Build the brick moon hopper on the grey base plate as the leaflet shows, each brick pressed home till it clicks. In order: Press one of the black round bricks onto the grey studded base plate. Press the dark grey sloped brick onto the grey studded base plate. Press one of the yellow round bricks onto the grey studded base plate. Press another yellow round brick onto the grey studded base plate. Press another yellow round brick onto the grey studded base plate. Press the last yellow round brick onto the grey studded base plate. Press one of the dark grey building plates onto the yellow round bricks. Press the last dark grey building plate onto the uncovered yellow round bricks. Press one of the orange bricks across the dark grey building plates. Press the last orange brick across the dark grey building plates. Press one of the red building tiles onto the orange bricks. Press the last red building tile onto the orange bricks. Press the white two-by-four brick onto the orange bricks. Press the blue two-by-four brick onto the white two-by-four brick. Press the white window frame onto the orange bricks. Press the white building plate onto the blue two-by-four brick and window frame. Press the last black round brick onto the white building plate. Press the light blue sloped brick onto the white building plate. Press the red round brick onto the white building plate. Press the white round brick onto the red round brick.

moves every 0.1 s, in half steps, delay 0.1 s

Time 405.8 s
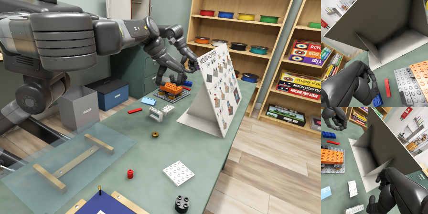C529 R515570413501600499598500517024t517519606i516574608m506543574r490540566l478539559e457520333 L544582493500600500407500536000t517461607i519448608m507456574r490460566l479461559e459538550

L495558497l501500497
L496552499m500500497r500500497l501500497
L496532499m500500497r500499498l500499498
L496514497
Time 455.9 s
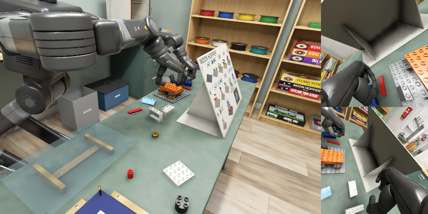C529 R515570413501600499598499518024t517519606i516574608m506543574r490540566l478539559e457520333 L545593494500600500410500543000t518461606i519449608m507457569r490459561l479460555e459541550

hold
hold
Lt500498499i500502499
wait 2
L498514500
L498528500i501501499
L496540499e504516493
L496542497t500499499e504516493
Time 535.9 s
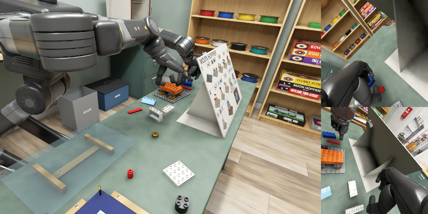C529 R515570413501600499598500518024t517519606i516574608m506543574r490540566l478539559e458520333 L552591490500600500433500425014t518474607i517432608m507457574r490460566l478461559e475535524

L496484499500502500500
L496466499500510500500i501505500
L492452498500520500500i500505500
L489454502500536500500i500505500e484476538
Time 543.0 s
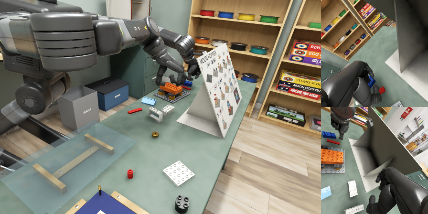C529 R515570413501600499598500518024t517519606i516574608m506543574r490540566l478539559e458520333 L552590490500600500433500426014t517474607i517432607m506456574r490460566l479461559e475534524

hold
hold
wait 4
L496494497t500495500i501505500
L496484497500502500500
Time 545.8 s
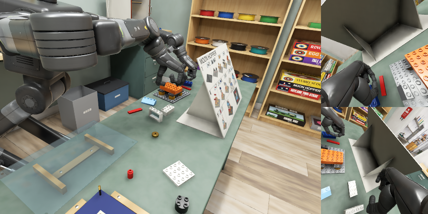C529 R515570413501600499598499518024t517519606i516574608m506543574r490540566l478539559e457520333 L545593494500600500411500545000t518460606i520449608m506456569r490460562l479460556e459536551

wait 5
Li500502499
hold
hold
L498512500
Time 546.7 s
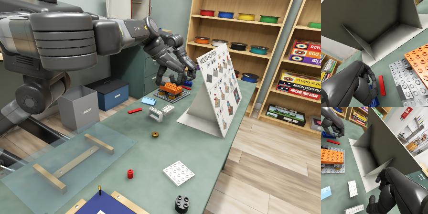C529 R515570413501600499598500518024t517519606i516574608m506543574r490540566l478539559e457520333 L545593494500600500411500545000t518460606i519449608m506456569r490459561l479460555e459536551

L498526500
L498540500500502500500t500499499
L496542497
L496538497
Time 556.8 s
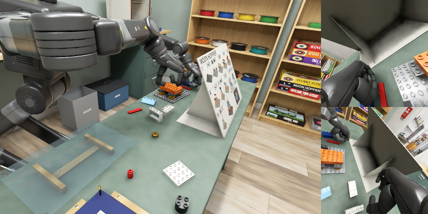C529 R515570413501600499598500518024t517519606i516574608m506543574r490540566l478539559e457520333 L553599490500600500411500545000t518462606i519447607m507456567r490458559l479459553e465540543

L496498497m500500505l500500502
Lt500504500i499497500r500500502l500500502
Lr500500502
L496496497r500500502
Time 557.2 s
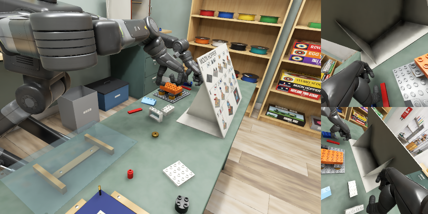C529 R515570413501600499598500518024t517519606i516574608m506543574r490540566l478539559e457520333 L553598490500600500411500545013t518473607i517433608m507456574r490459563l478460558e465539543

L496490497
L496476497500496500500r500501501l501501501e505488495
L495458497500486500500r500501501
L495450497502472500500
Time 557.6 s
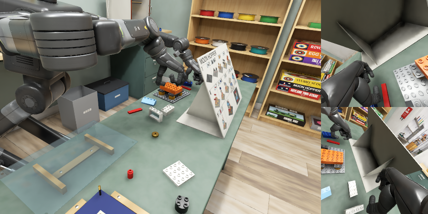C529 R515570413501600499598500518024t517519606i516574608m506543574r490540566l478539559e457520333 L553596490500600499410500544014t518474606i517433608m507456574r490459565l479461559e465537544

L495460497502456500500
L495478497500444500500
L495492497500436500500
L495500497500434500500
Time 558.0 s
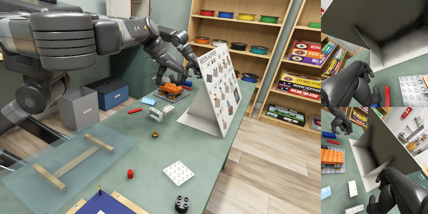C529 R515570413501600499598499518024t517519606i516574608m506543574r490540566l478539559e457520333 L552587490500600500402500518014t518474606i517433608m507456574r490460566l479461560e465532543

L496500497500432500500e524496462
L496500497502432500500
L496498497502432500500
L495500497500434500500
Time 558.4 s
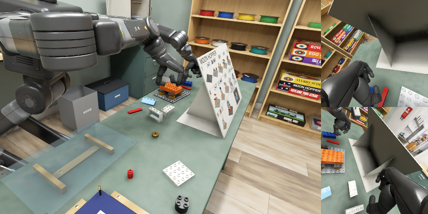C529 R515570413501600499598500518024t517519606i516574608m506543574r490540566l478539559e457520333 L552587490500600500404500472014t518474606i517433608m507456574r490460566l479461560e469531537

L495502497500436500500
L494504499500446500500e522504449
L496504497502458500500
L496506499502474500500
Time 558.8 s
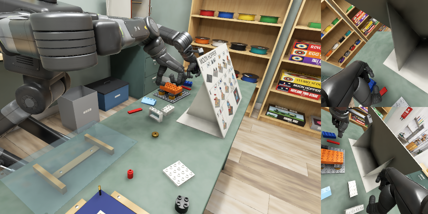C529 R515570413501600499598500518024t517519606i516574608m506543574r490540566l478539559e458520333 L552588490500600500425500434014t518474606i517433608m507456574r490460566l479461560e474531528

L496516497500488500500
L496520499
L496518499
L496510499
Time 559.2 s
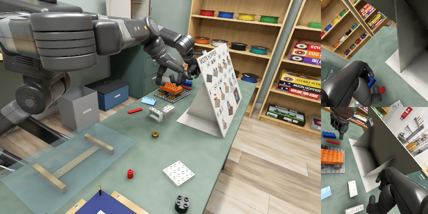C529 R515570413501600499598499518024t517519606i516574608m506543574r490540566l478539559e458520333 L552590490500600500434500425014t518474606i517433608m507456574r490460566l479461560e475532524

hold
hold
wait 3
L498494498t500496500i501505500
L496484497500502500500
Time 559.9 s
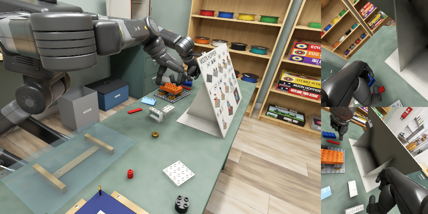C529 R515570413501600499598500518024t517519606i516574608m506543574r490540566l478539559e458520333 L552591490500600500433500425014t518474606i517433608m507456574r490460566l479461560e475533524

L494464499500510500500i501505500
L492450500500520500500t500497500i500505500
L491454502500536500500i500505500
L487470504500550500500t500498500i500505500e478486551
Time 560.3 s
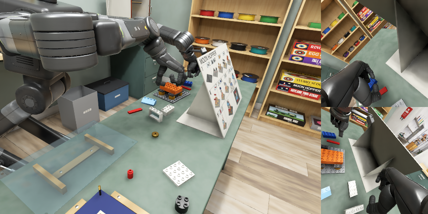C529 R515570413501600499598500518024t517519606i516574608m506543574r490540566l478539559e458520333 L551585490500600500429500430007t518469606i518439608m507456574r490460566l479461560e474530527

L487484506500562500500t500497500i501505500e472492558
L485494505500566500500t500497500i501505500
L483500505500568500500t500496500i501505500
L483502503500568500500i500504500
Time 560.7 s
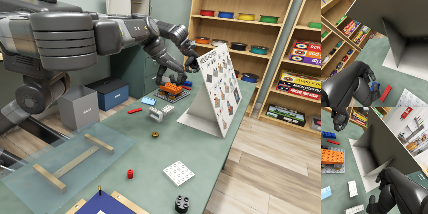C529 R515570413501600499598499518024t517519606i516574608m506543574r490540566l478539559e457520333 L549581492500600500407500463000t518466606i519445608m507456574r490460566l479461560e469528538

L485500503500568500500t500497500
L485500505500568500500t500497500
L485500505500564500500t500497500e478508528
L485502505498560500500t500496500e484508521
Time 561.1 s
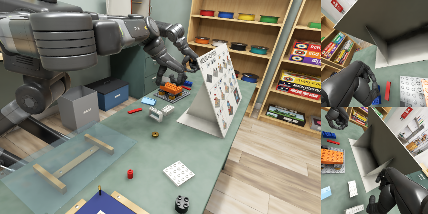C529 R515570413501600499598500518024t517519606i516574608m506543574r490540566l478539559e457520333 L547581493500600500400500510000t518462606i519448608m507456574r490460566l479461560e462529548

L487512502498546500500t500496500
L490528500500534498500t500500499i500502499
L494548499500518500500t500498498i501504498m500500498r500500499l500499498
L496560499m500500497r500500497l500500498
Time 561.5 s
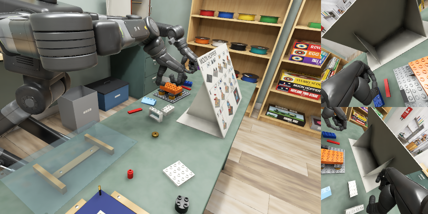C529 R515570413501600499598500518024t517519606i516574608m506543574r490540566l478539559e458520333 L545583494500600500409500542000t518460607i519448609m507456574r490460566l479461560e459531551

L496550497500502500500m500500497l500500497
L496530497m500500497r500500497l500500497
L495514497m500500497r500499498
Lr500499498l500499499
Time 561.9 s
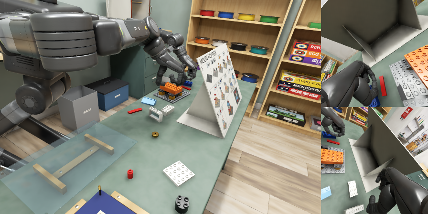C529 R515570413501600499598500518024t517519606i516574608m506543574r490540566l478539559e458520333 L545593494500600500411500546000t517461606i520449608m507456571r490460562l479461557e459536551

hold
hold
Lt500498499i500502498l501500499
Lm500500499
Li500501499
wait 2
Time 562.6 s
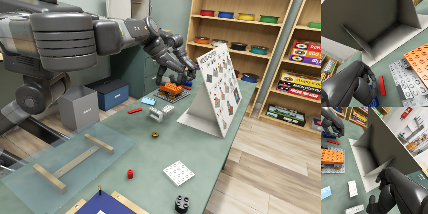C529 R515570413501600499598500518024t517519606i516574608m506543574r490540566l478539559e458520333 L544593494500600500411500546000t517460606i519449608m507456568r490459561l479460555e459536551

L498514500
L498528502
L496540499t500499499
L496540497
L496536497e506514489
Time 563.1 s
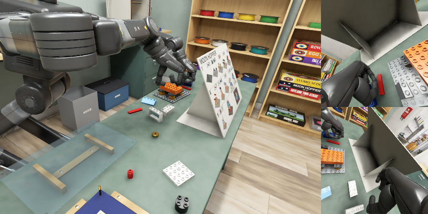C529 R515570413501600499598500518024t517519606i516574608m506543574r490540566l478539559e458520333 L545598494500600500411500546000t517460606i519449608m507456568r490459561l479460555e459538551

L496530497
L496522497
L497518495
L501512494
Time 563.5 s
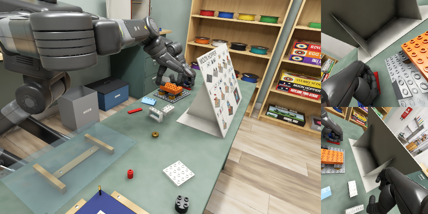C529 R515570413501600499598499518024t517519606i516574608m506543574r490540566l478539559e457520333 L545604494500600500411501545000t517461606i519449607m507456568r490459561l479460555e459540550

L508510491
L523510484t501496499i501502500r500500499
L534510480m500500498r500499498l500499499
L530510481
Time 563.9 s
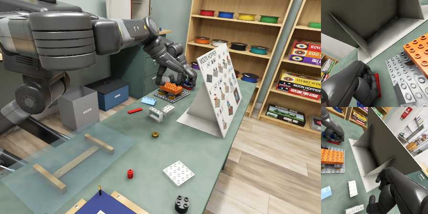C529 R515570413501600499598499518024t517519606i516574608m506543574r490540566l478539559e458520333 L548604493501600499411501545000t517461605i520450606m507456568r490459560l479460555e461540547

L517510487i500502499m500499498r500499498l500499498
L505510493m500499498
L497506495t501496499
L495496497
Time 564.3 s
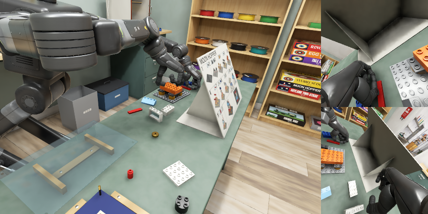C529 R515570413501600499598500518024t517519606i516574608m506543574r490540566l478539559e458520333 L553604491501600499411501546000t517461605i520450606m507455565r490458558l479459553e465541542

L495484497
L496466497t501500500i499498500m500501502r500501501l501500501
L496456497t500507501i498490501m499501506r500501502l500500503
L495468497t500512502i498484501m499500506r500502507l500501503
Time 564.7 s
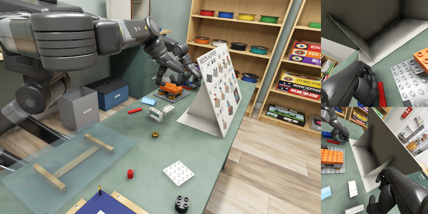C529 R515570413501600499598500518024t517519606i516574608m506543574r490540566l478539559e458520333 L553602490500600500411500546000t518461606i520449607m507455565r490458558l479459553e465540543

Lt500512501i498486501m500500503l500502506
Lm500500502
Lm500501504r500500502
hold
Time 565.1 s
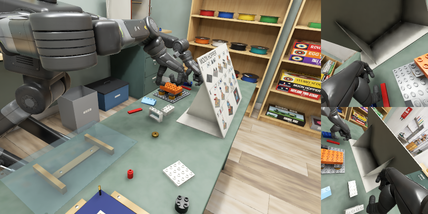C529 R515570413501600499598499517024t517519606i516574608m506543574r490540566l478539559e457520333 L553598490500600500411501546013t518473607i517433608m506456570r490460565l479461559e465538543

L496496497
L496490497t499500500
L496474497500494500500
L496456499500486500500e505478497
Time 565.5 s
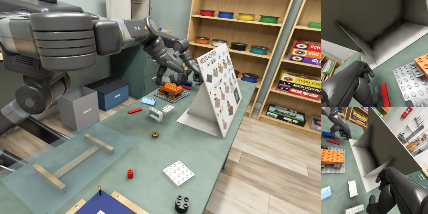C529 R515570413501600499598500518024t517519606i516574608m506543574r490540566l478539559e457520333 L553597490500600500411500546014t518474607i517432608m506457574r490460566l479461559e465538543

L496450497500472500500
L495462497502456500500
L493478496502444500500
L495490497500436500500
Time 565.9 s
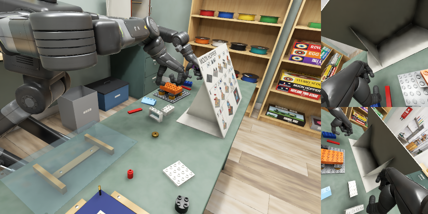C529 R515570413501600499598499518024t517519606i516574608m506543574r490540566l478539559e457520333 L553588491500600500404500528014t517474607i517432608m506457574r490460566l479461559e465532544

L496498497500432500500
L496500497500432500500e524496462
L495500497500432500500
L495500497502432500500
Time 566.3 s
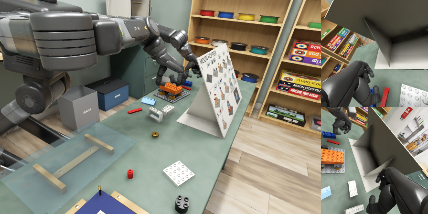C529 R515570413501600499598500518024t517519606i516574608m506543574r490540566l478539559e457520333 L552587490500600500401500483014t517474607i517432608m506457574r490460566l479461559e468531539

L494502499502434500500
L495502497500436500500
L496502497500444500500e523504447
L496502497500458500500
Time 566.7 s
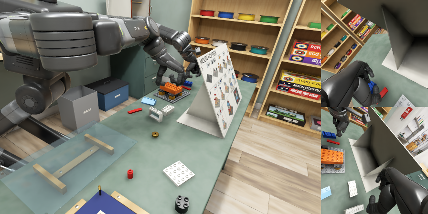C529 R515570413501600499598500518024t517519606i516574608m506543574r490540566l478539559e457520333 L552587491500600500419500441014t517474607i517432608m506457574r490460566l479461559e473531530

L496506499502474500500
L496516499
L496522497
L496518499500500500500
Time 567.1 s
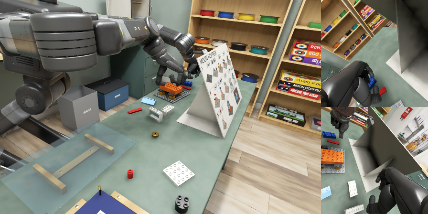C529 R515570413501600499598499518024t517519606i516574608m506543574r490540566l478539559e458520333 L552589490500600500433500426014t517474607i517432608m506457574r490460566l479461559e475531524

L496510497
hold
hold
hold
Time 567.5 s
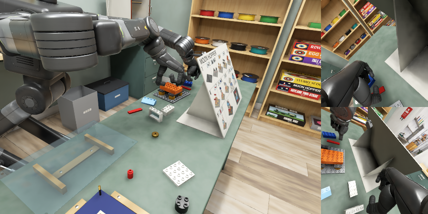C529 R515570413501600499598500518024t517519606i516574608m506543574r490540566l478539559e458520333 L552591490500600500433500426014t517474607i517432608m506457574r490460566l479461559e475532524

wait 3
L498494500t501495500i501505500
L496484499500502500500
L494464499500508500500i500506500
L492452500500520500500i500506500
L489456502500536500500t500499500i501506500
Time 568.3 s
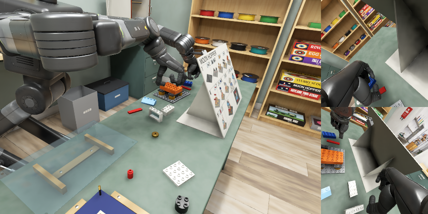C529 R515570413501600499598500518024t517519606i516574608m506543574r490540566l478539559e458520333 L552588490500600500432500427007t518469607i518437608m506457574r490460566l479461559e475531525

L487470504500552500500t500498500i501506500e477486553
L485486505500562500500t500497500i501506500e470494561
L485494505500566500500t500496499i501506499e468502559
L485498505500568500500t500496499e466508557
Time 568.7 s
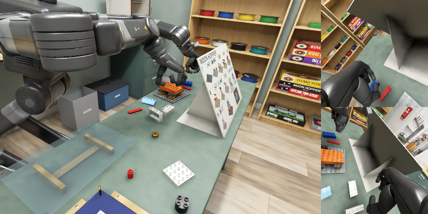C529 R515570413501600499598500518024t517519606i516574608m506543574r490540566l478539559e458520333 L550581491500600500412500453001t518467607i519445609m506457574r490460566l479461559e470527535

L483500503500568500500t500497500e468510551
L483500503498566500500t500497500e471512543
L485500505498566500500t500497500e472512537
L485502505500566500500t500496500
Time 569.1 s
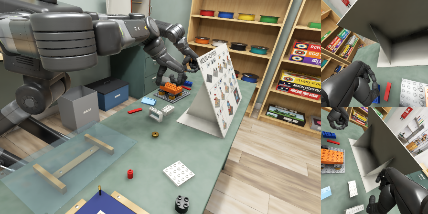C529 R515570413501600499598500518024t517519606i516574608m506543574r490540566l478539559e458520333 L547581492500600500400500498000t518463606i520448608m506457574r490460566l479461559e464528546

L485504505500560500500t500495500
L487514502500548500500t500500499
L492528500500534500500t500498498i500503498m500500498r500500499l500500499
L494548501500518500500m500500497r500500497l500500498
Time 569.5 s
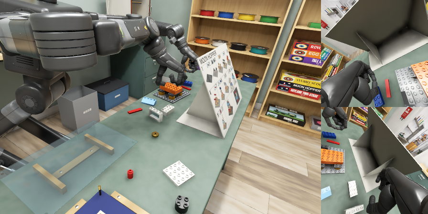C529 R515570413501600499598499518024t517519606i516574608m506543574r490540566l478539559e457520333 L545582494500600500407500538000t518460607i520448608m506457574r490460566l479461559e459530551

L494558499i500503499m500500497l501500497
L495550497m500500497r500500497
L496530497r499499498l500499498
L496514497m500499498
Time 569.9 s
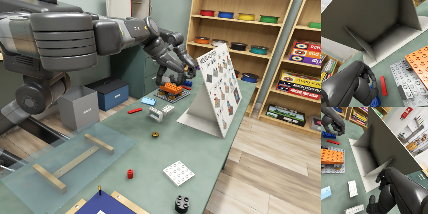C529 R515570413501600499598500518024t517519606i516574608m506543574r490540566l478539559e457520333 L544592494500600500411500545000t517460606i519449608m506457571r491460563l479461557e459535551

Lr500499499l500499499
Lm500500499
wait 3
Lt500498499
hold
Lt500499499
Li500501499
hold
hold
L496514499
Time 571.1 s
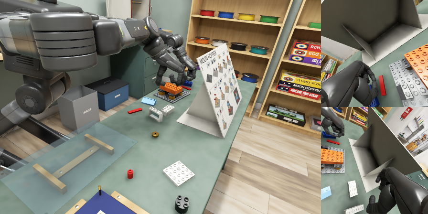C529 R515570413501600499598500518024t517519606i516574608m506543574r490540566l478539559e457520333 L544593494500600500411500545000t517461606i519449607m506456568r490459561l479460555e459535551

L496528499
L496540499e506516491
L496542497
L496536497
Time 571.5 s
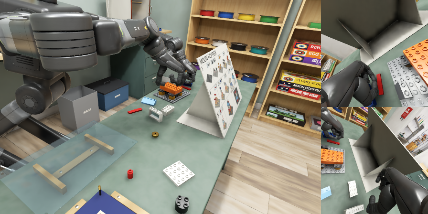C529 R515570413501600499598500518024t517519606i516574608m506543574r490540566l478539559e457520333 L544599494500600500411500545000t517461606i519449607m506456568r490459561l479460555e459537551

L496530497
L496522497
L497518495
L502512492
